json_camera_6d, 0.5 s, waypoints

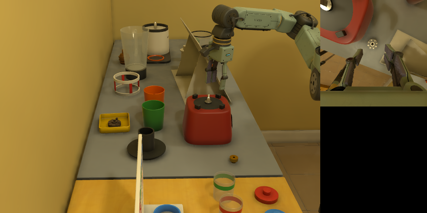R 209 -92 1430, -5 88 47, -49 -43 76, 58. Base. Camera 700, 0 -90 -45
{"arm": {"position": [0.209, -0.092, 1.430], "rotation": [-0.870, 0.193, -0.454, -0.490, -0.432, 0.757], "gripper": 0.058}, "base": [0.000, 0.000, 0.000]}

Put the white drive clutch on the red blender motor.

{"arm": {"position": [0.216, 0.017, 1.491], "rotation": [-0.899, 0.198, -0.391, -0.439, -0.403, 0.803], "gripper": 0.058}, "base": [0.000, 0.000, 0.000]}
